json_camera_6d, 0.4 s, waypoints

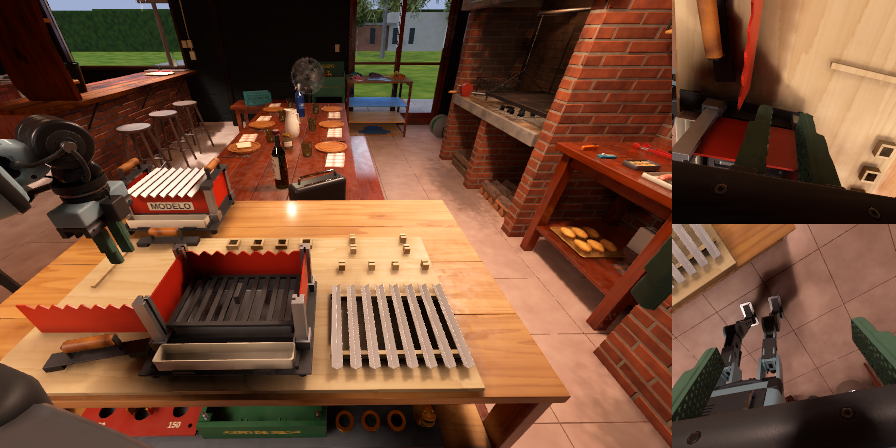R 338 71 234, 0 82 57, 96 16 -24, 110. L -404 52 523, 1 82 57, -1 -57 82, 22. Base. Head 17 34. Camera 525, 0 -83 -56
{"right": {"position": [0.338, 0.071, 0.234], "rotation": [0.290, -0.544, 0.788, 0.957, 0.164, -0.239], "gripper": 0.110}, "left": {"position": [-0.404, 0.052, 0.523], "rotation": [-1.000, 0.012, 0.002, -0.005, -0.568, 0.823], "gripper": 0.022}, "base": [0.000, 0.000, 0.000], "head": [0.294, 0.600]}

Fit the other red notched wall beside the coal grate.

{"right": {"position": [0.338, 0.071, 0.234], "rotation": [0.290, -0.544, 0.788, 0.957, 0.164, -0.239], "gripper": 0.110}, "left": {"position": [-0.485, 0.080, 0.521], "rotation": [-1.000, 0.004, -0.004, -0.006, -0.568, 0.823], "gripper": 0.022}, "base": [0.000, 0.000, 0.000], "head": [0.294, 0.601]}
